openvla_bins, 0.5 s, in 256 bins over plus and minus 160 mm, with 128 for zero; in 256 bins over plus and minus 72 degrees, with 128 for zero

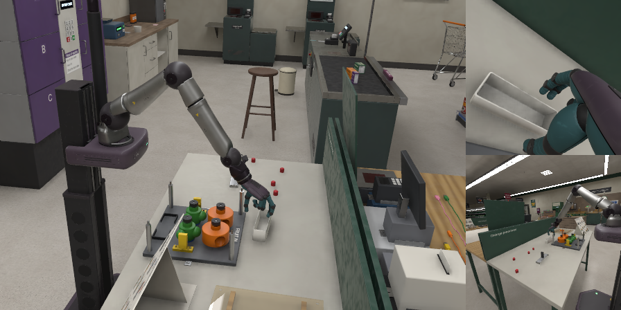R 95 213 1679, -5 93 38, 96 15 -25, 72, tips 15 3 124, 24 90 125, 6 90 125, -10 40 66, -21 39 59. Base. Camera 964, 4 -91 -40

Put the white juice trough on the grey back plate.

137 136 137 129 126 127 191 128 128 128 128 128 128 128 128 128 128 128 128 128 128 128 128 128 128
